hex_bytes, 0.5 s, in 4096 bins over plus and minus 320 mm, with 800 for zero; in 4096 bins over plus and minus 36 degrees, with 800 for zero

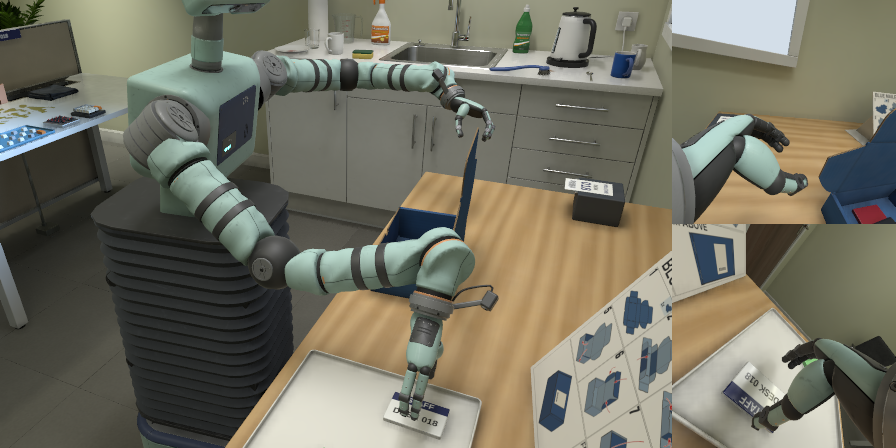R 123 598 579, -1 100 -2, -45 -2 -89, 74, tips 13 -4 104, 18 83 105, 4 83 105. L 329 426 1238, -16 58 -80, -98 -1 19, 43, tips 13 -12 104, 17 -67 105, 3 -68 105. Base. Camera 658, 0 48 88, 100 1 0

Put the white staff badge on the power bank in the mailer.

7FC83691080E80C848131800800800800800800800800800801801800800800800762800800800800800800800800800800800800
